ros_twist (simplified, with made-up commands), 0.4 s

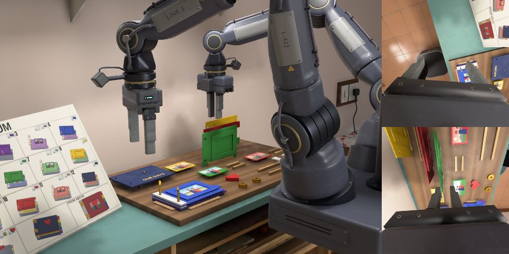R 542 -26 186, 1 0 -100, -100 -1 -1, 21. L 320 430 230, 0 0 -100, 94 -34 0, 96. Base. Camera -524 1078 519, 71 -67 -24, -69 -73 -2

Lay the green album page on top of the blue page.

right_twist: {linear: {x: 0.028, y: -0.106, z: -0.052}, angular: {x: 0.00, y: 0.00, z: 0.00}}
right_gripper: {position: 0.021}
left_twist: {linear: {x: 0.000, y: -0.001, z: 0.000}, angular: {x: 0.00, y: 0.00, z: 0.00}}
left_gripper: {position: 0.096}
cmd_vel: {linear: {x: 0.000, y: 0.000}, angular: {z: 0.000}}
